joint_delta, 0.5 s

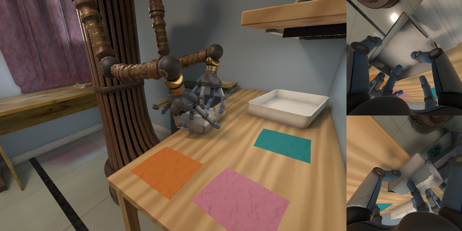R joints -14 11 14 88 23 -100 -91, 609 -99 859, -4 44 -90, -8 90 44, 30, tips 0 -25 179, 146 0 158, 0 25 179, -143 0 160. L joints -21 8 13 96 16 -100 -74, 593 73 875, 2 -30 -95, -8 95 -30, 38, tips 0 38 179, 88 0 182, 0 -20 179, -87 0 182. Torso joints 546. Base. Camera 1010 -642 1178, -62 68 -40, 75 66 -4

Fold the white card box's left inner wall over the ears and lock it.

R497499498496494506503507t500500500i501500500m496507503r496500496 L500499499495500506499499t500500500i519500496m500500500r479500496 B500500500
